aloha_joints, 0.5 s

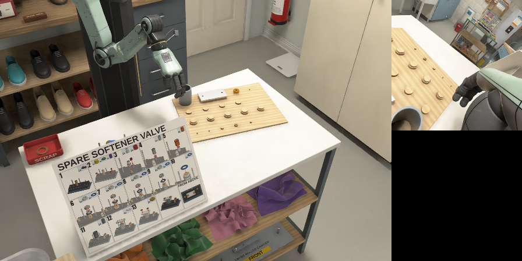R joints -70 8 127 -17 -101 20, 283 435 129, 0 0 -100, 75 66 0, 67, tips 19 13 148, 31 99 149, 8 100 150, -13 49 80. Torso joints 631. Base. Camera 1536 791 1042, -73 -16 -66, -20 98 -1
[-1.223, 0.131, 2.216, -0.302, -1.754, 0.355, 0.58, 0.019, 0.013, 0.148, 0.031, 0.099, 0.149, 0.008, 0.100, 0.150, -0.013, 0.049, 0.080, 0.631, 0.000, 0.000, 0.000]

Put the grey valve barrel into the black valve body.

[-1.424, 0.125, 2.174, -0.399, -1.760, 0.502, 0.59, 0.019, 0.013, 0.148, 0.031, 0.099, 0.149, 0.008, 0.100, 0.150, -0.013, 0.048, 0.079, 0.631, 0.000, 0.000, 0.000]
